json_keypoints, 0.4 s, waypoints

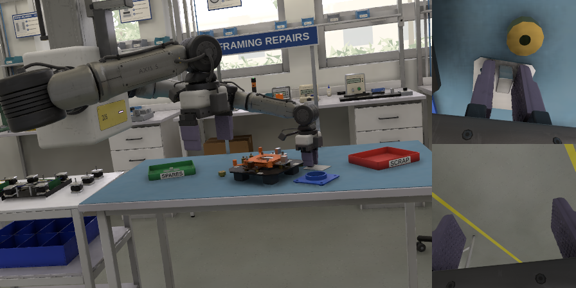R 470 -400 257, 0 0 -100, 47 88 0, 94. L 665 321 21, 0 -1 -100, 52 85 -1, 22. Base. Camera 677 -1312 412, -21 96 -18, 98 19 -12
{"right": {"points": [469.8, -400.7, 377.0, 443.1, -450.5, 256.8, 496.9, -350.0, 257.2]}, "left": {"points": [665.0, 321.9, 141.2, 675.9, 338.8, 21.1, 654.1, 303.3, 21.3]}, "base": [0.0, 0.0, 0.000]}

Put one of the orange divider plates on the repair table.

{"right": {"points": [469.1, -401.0, 377.4, 443.1, -451.2, 257.2, 496.0, -350.2, 257.6]}, "left": {"points": [665.0, 322.0, 149.2, 679.0, 344.0, 29.0, 650.9, 298.1, 29.4]}, "base": [0.2, -0.1, 0.000]}
